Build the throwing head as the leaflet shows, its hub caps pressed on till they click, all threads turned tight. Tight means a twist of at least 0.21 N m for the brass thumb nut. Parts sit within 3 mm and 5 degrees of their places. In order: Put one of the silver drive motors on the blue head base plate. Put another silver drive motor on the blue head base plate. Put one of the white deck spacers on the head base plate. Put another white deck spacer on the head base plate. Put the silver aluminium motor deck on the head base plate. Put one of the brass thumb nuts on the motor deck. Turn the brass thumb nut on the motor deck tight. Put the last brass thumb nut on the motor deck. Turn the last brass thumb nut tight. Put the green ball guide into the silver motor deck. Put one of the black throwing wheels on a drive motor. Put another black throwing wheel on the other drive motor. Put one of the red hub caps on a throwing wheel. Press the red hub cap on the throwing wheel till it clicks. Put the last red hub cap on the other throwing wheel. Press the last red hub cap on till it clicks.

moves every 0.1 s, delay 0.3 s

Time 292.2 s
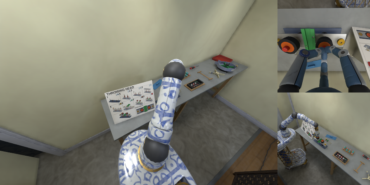C548 R567669404501600501400501503001t500495644i509507646m492506646e536566339

R499496499t500491501i504501499m496501499
R500496500t500486501i509505500m490505500
Rt500488501i510506501
hold
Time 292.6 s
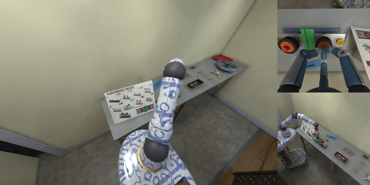C548 R566668402500600500400500503001t500493645i508505646m492505647e536565338

R500502500
R500503500
R500504500
R500505500
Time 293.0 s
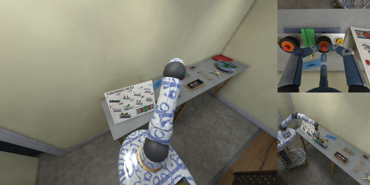C548 R566667403500600500400500503024t500480646i517510646m483510647e536565337

R500506500
R500506500
R499504500
R499502500
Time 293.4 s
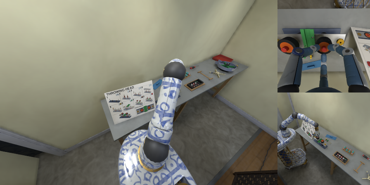C548 R566669403500600500400500503025t500479646i518511647m482510647e536566338

hold
Rt500502500i498498500m503498500
Rt500505500i496497500m505497500
Ri496497500
Rt500505500i495498500m505497500
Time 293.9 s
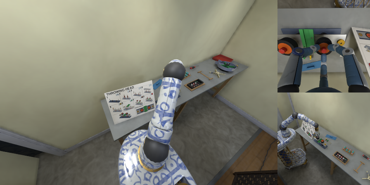C548 R566671403500600500400500503025t500479646i518511647m482510647e536567339

Rt500505500i495498500m505497500
Rt500505500i495497500m501499499
Rt500501499i497498498m504498498
Rt500504497i493496495m508495495
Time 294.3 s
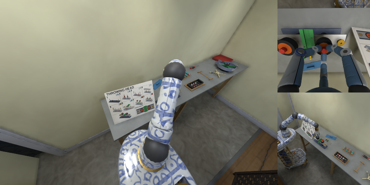C548 R566671403500600500400500503015t500485646i514508647m487508647e536567339

Rt500505497m509495495
Rm508495496
hold
hold
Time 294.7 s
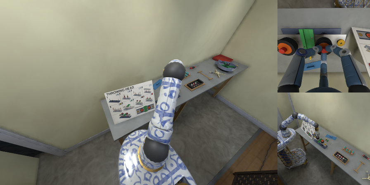C548 R566671403500600500400500503012t500486646i512507646m488507647e536567339

Ri494496497
R501499499
hold
R500498500
R500500500i493496496m509495495
hold
Rt500505497
Rm508495496
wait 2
R500499499
R500498499
hold
R500497500t500506497i492495496m509494495
Rt500507497i491495496m510494494
hold
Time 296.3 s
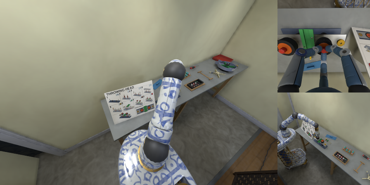C548 R566671402500600500400500503012t500486646i512507646m488507647e536567338

Ri491495495
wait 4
R500499499t500504499i495497498m505497498
R500500499t500500499i499500500m501500500
Rt500499500i501501500m499500500
R500499500t500501500i500500499m501500500
R500495500t500500499m500500499
R500490499t500499500i501500500m500500499
R501481499t500492500i507504500m493504499
R502473497t500496501i503502501m497502500
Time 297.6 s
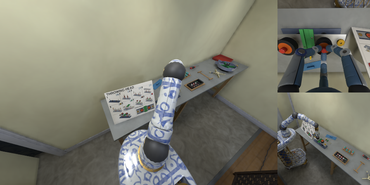C548 R566670403500600500400500503014t500485647i513508647m487508648e536566338

R505466491t500493500i506504500m493504500
R508462484t500490500i509505500m491505500
R510465481i509505500m491505500
R511471482t500494500
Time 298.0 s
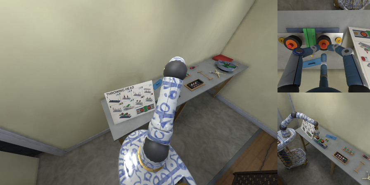C548 R566663402500600500400500503023t500480646i517510647m483510647e535563335

R508480486
R505487490
R503492494
R502495497
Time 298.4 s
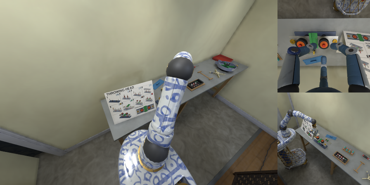C548 R571647394500600500400500503043t500470646i526515647m474515647e535555327

hold
hold
R500500500
hold
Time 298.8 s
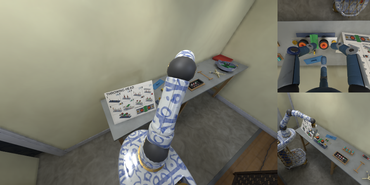C548 R572644392500600500400500503045t500470646i526515647m474515647e535553324

hold
hold
hold
hold
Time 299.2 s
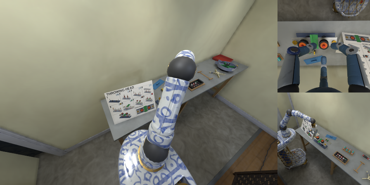C548 R572644392500600500400500503045t500470646i526515647m474515647e535553324

hold
hold
hold
hold
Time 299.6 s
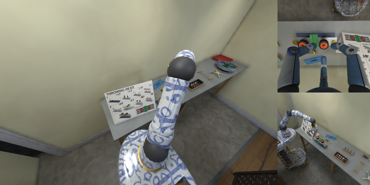C548 R572644392500600500400500503045t500470646i526515647m474515647e535553324

done
